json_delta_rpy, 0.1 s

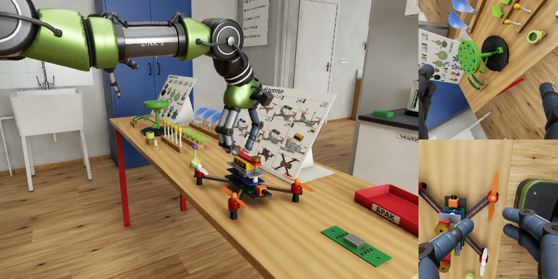R 571 -221 959, -3 -1 -100, -99 -17 3, 36, tips 0 -27 145, 12 26 146, -12 26 146. L 483 491 1066, 59 41 -70, -58 -39 -72, 126, tips 0 75 145, 12 -74 147, -12 -74 147. Base. Camera 224 -724 1148, 45 85 -27, 88 -47 -1

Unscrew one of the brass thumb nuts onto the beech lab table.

{"right": {"grip": 0.29}, "base": {"forward": 13.5, "left": -14.6, "turn_left": 2.6}}
